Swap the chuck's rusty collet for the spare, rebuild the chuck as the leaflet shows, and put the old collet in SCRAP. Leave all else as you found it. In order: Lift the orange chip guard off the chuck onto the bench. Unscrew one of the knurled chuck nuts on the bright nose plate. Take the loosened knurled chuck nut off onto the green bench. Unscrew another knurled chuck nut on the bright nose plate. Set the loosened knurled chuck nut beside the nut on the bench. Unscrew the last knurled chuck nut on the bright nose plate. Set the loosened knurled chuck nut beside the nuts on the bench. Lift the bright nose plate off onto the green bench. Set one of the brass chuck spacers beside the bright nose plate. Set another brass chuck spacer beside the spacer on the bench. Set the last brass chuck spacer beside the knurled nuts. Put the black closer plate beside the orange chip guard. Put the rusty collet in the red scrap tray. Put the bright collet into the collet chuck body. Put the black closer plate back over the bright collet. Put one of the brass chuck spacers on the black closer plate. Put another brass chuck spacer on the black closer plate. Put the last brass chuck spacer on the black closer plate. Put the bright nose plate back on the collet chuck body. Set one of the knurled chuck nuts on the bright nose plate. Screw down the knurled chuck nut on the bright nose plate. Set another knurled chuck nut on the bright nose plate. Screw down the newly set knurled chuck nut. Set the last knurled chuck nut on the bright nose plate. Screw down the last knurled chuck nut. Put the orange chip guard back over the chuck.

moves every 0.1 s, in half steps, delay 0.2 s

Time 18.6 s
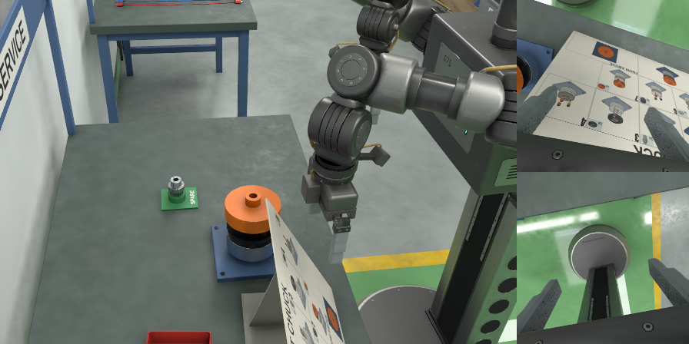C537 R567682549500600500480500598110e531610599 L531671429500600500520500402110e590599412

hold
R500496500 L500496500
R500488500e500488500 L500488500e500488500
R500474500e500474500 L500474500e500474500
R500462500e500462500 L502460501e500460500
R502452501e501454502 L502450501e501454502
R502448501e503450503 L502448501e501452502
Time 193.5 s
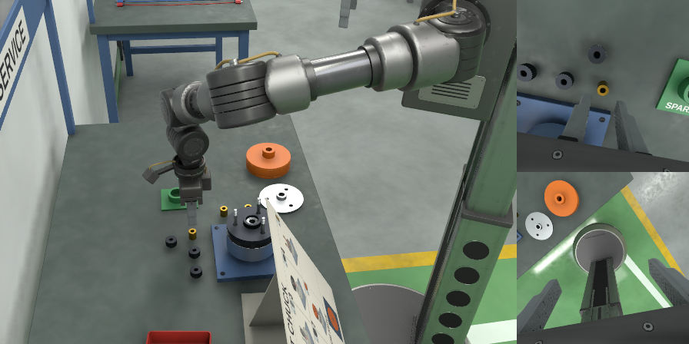C537 R557640587500600500530500595110e549567647 L467726497501600500486500599030e495619455

hold
hold
hold
hold
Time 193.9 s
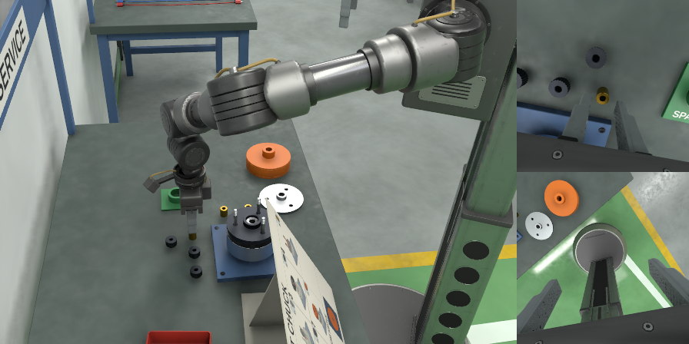C537 R557640587500600500530500595110e549567647 L467730497500600500486500599030e495624457

hold
L500500500
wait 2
L500516500
L501530498
L503532499
L500522500
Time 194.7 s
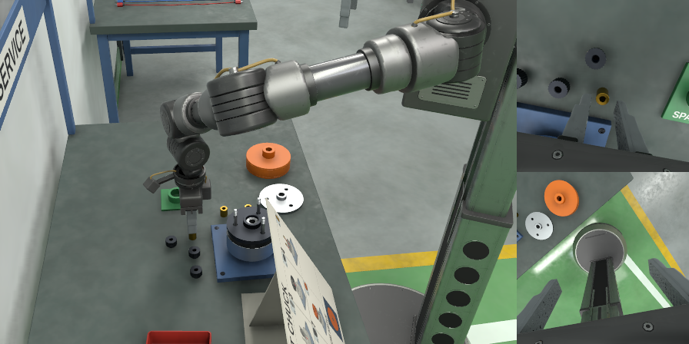C537 R557640587500600500530500595110e549567647 L467731497500600500486500599030e495624457

L500512500
hold
hold
L500498500500502500470
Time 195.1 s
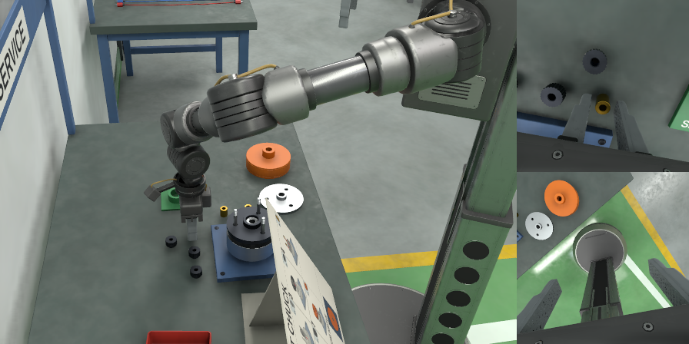C537 R557640587500600500530500595110e549567647 L467736496500600500486500599030e495628458

hold
hold
hold
L502500501
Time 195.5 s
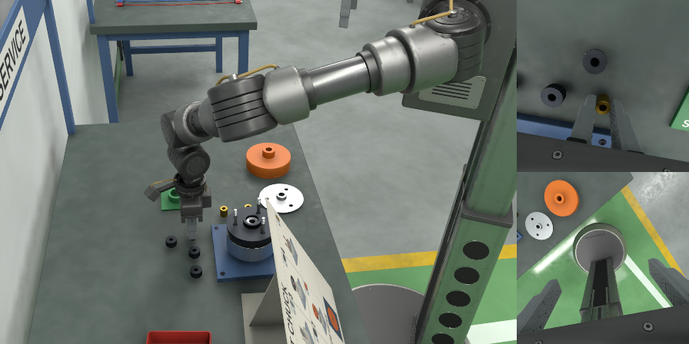C537 R557640587500600500530500595110e549567647 L467736496500600500487500599017e495628458

hold
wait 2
L500472500e496476494
L503440499e498454481
L509408495e500438469
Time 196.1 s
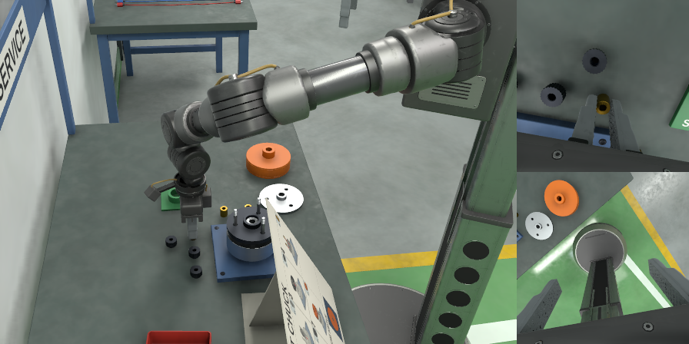C537 R557640587500600500530500595110e549567647 L467736496500600500487500599017e495628458

L518394491e507430459
L530392488e511430454
L543396481
L561412472
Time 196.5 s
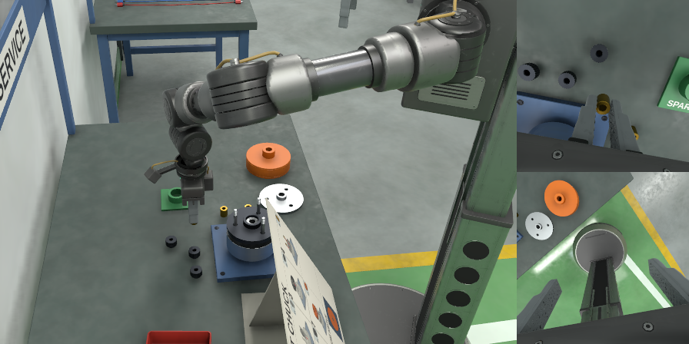C537 R557640587500600500530500595110e549567647 L469721496499600500487500599017e495617453

L575424465
L591448460
L600468455
L605490454e540496433
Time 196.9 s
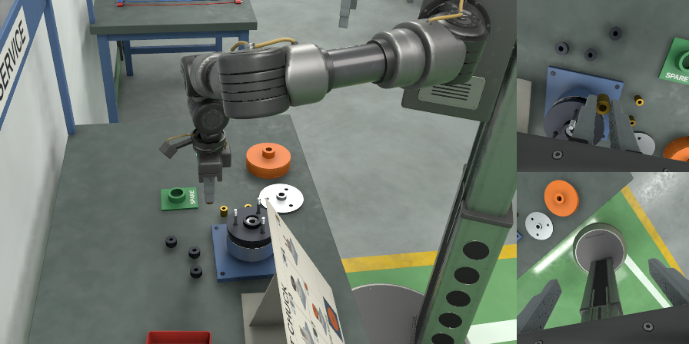C537 R557640587500600500530500595110e549567648 L480703491499600500487500599017e500606441

L600504455e537504442
L579516465e528512456
L553522477e518516473
L526516488e509508487
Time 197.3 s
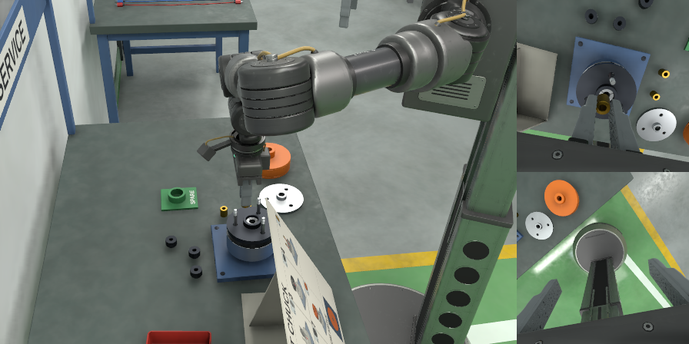C537 R557640587500600500530500595110e549567647 L497699483499600500487500599017e508604428

L511508496
hold
hold
hold
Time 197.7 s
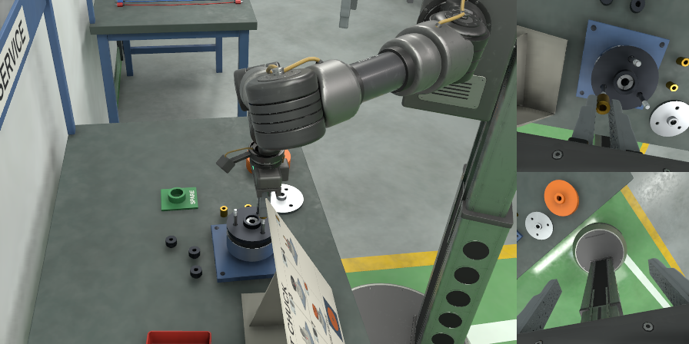C537 R557640587500600500530500595110e549567647 L507702479500600500487500599017e510606425

L500510500
L498518499
L498516499
hold
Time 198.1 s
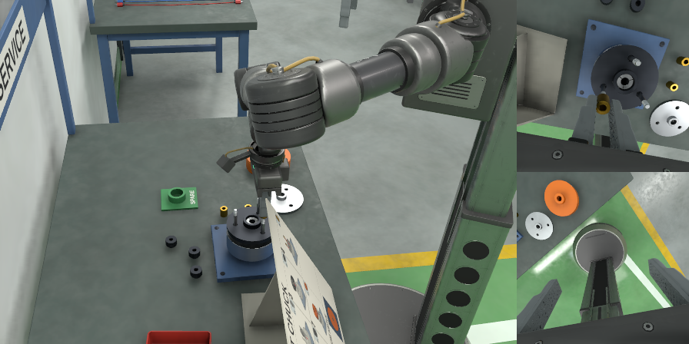C537 R557640587500600500530500595110e549567647 L507703479500600500487500599017e510607425

hold
hold
L500514500
L500530500
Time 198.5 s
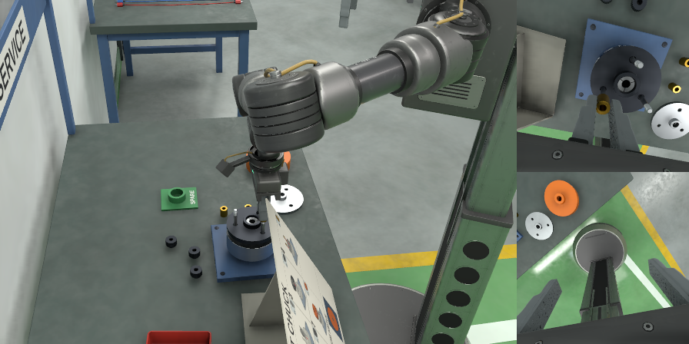C537 R557640587500600500530500595110e549567647 L507705479500600500487500599017e510608425

L500540500
L500540500
L500532500
L500522500502500501515
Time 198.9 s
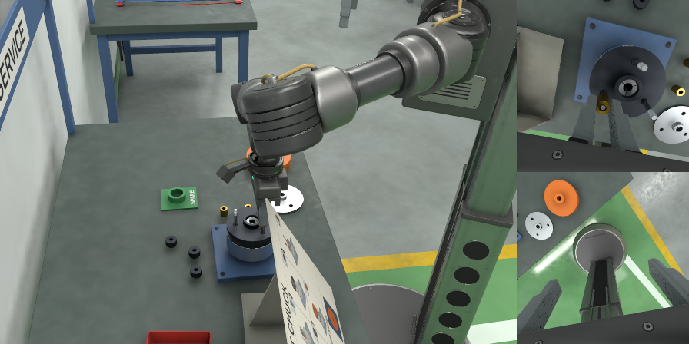C537 R557640587500600500530500595110e549567647 L507710479500600500487501599017e509611426

L500510500502500501513
hold
hold
L500496500
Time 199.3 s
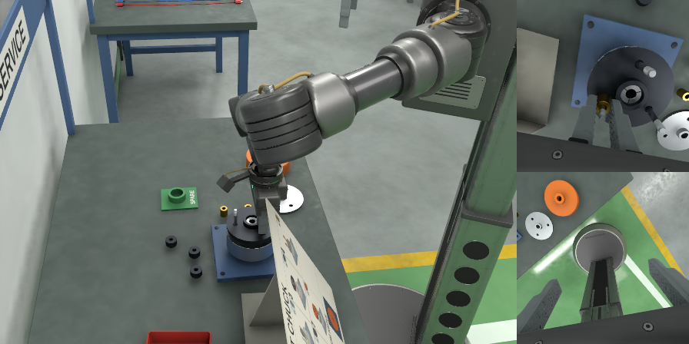C537 R557640587500600500530500595110e549567647 L507714479500600500487500599017e509614426

L500472500
L500444500
Re500500500 L498414504500496500500e505446494
L495400511498494499500e500434500
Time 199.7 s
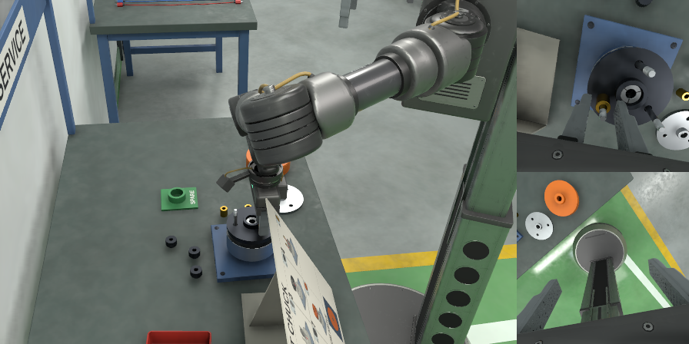C537 R557640587500600500530500595110e549567647 L507713479500600500487500599030e509613426

L481406533498492499500
L466428559498490499500
L453464582500490500500
L448498593500490500500
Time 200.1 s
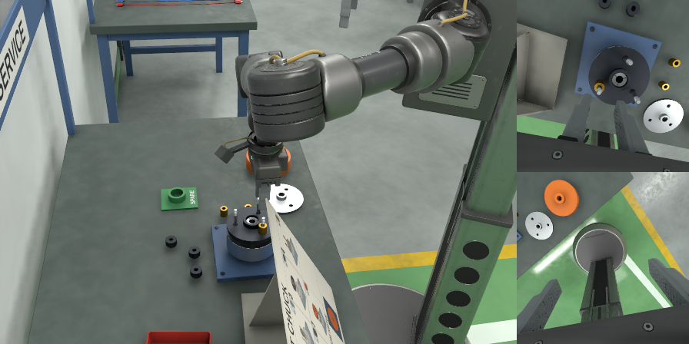C537 R557640586500600500530500595110e549567647 L506697480500600500484500599030e509602426

L447524594501488498500
L450542589500488500500
L455558578500490500500e461530592
L459574569500490500500
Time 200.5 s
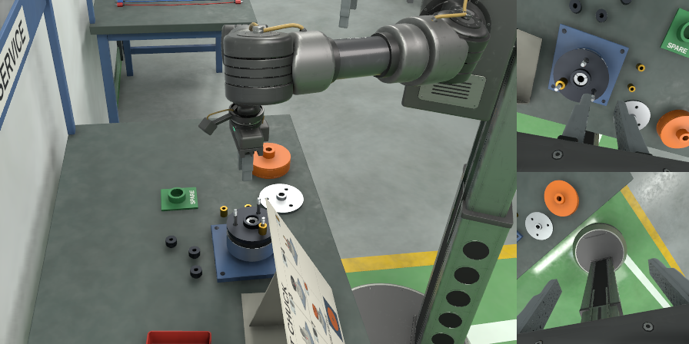C537 R557640587500600500530500595110e549567647 L495692498500600500476500597030e499600443

L466588557502488501500
L474602543501488503500
L484606528501490503500
L490604515501490503500
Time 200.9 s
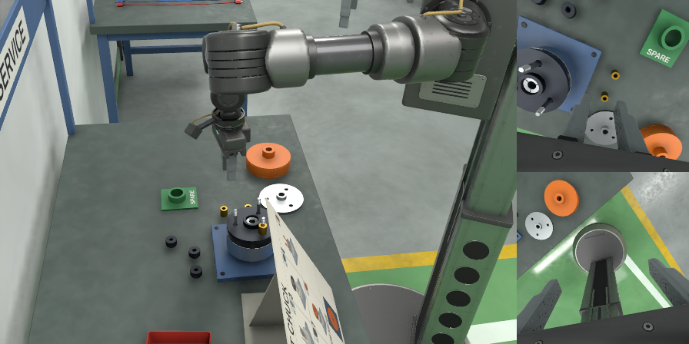C537 R557640587500600500530500595110e548567647 L487706513501600500469501595030e493608460

L496588505
L500566500502496501500
L501536498
L500514500
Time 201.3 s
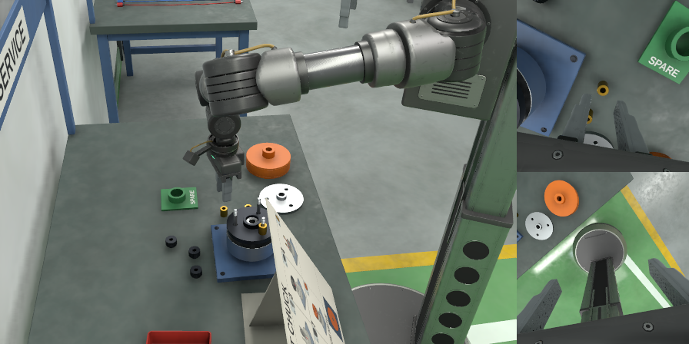C537 R557640587500600500530500595110e548567647 L485726517501600500463500593030e492622467

L500502500499500502500
hold
hold
L500514500
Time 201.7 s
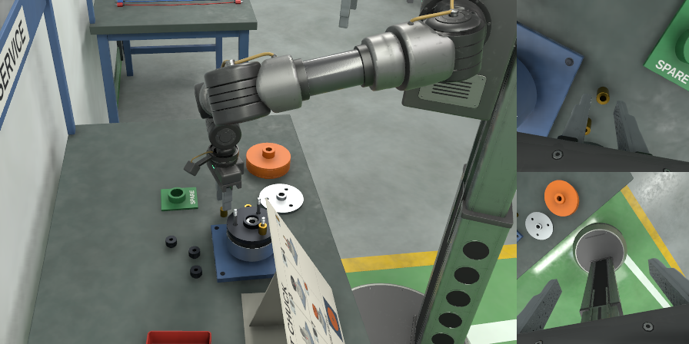C537 R557640587500600500530500595110e548567647 L485731517500600500462500592030e493626468

L500530500
L501532498
L499522497e500506504
L498510499
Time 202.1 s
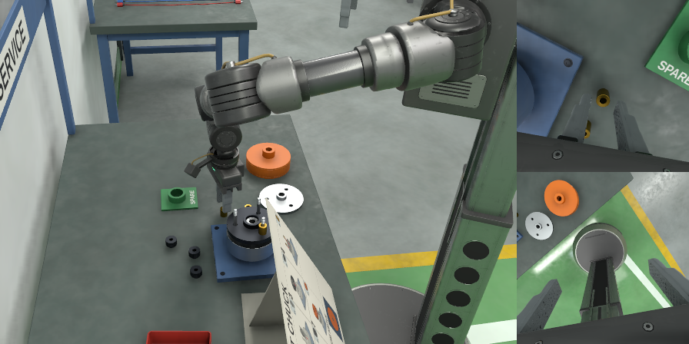C537 R557640587500600500530500595110e548567647 L485733517500600500462500592030e493628468

hold
hold
L502500501500500500470
hold
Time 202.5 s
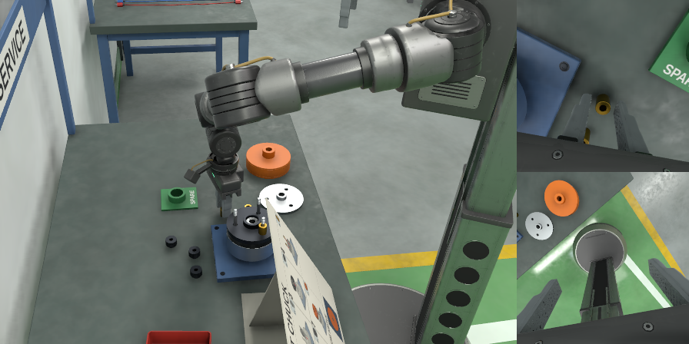C537 R557640587500600500530500595110e549567647 L484736517500600500462500592030e493629470

hold
hold
hold
hold
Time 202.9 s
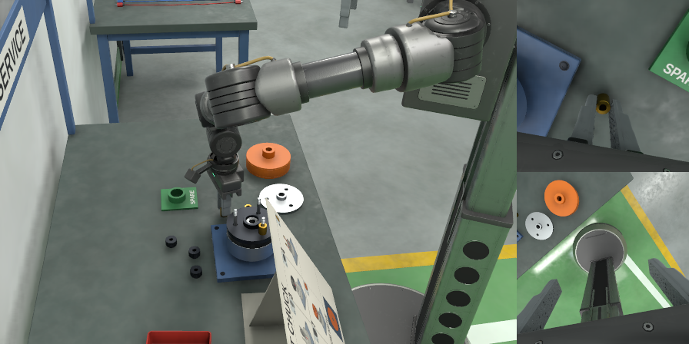C537 R557640587500600500530500595110e549567647 L485736517500600500462500592017e493629470

L501472498500502500500
L500440496500506500500
L501410489500512500500
L506398483500514500500
L509392469501514498500
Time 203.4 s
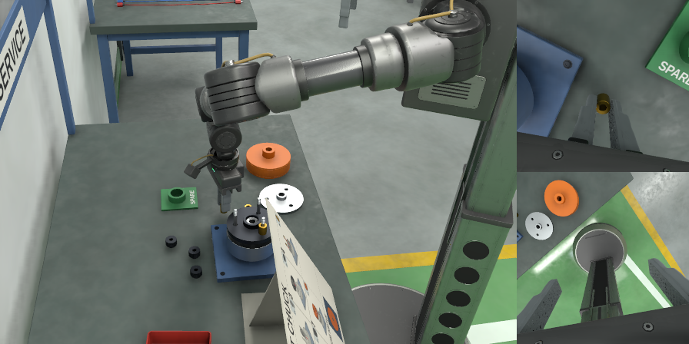C537 R557640587500600500530500595110e549567647 L485731516500600500463500593017e492625468

L512398453499514497500
Re500500500 L516414432499516497500e520434427
L521432417498516499500e530446412
L523456402500514500500e540464404
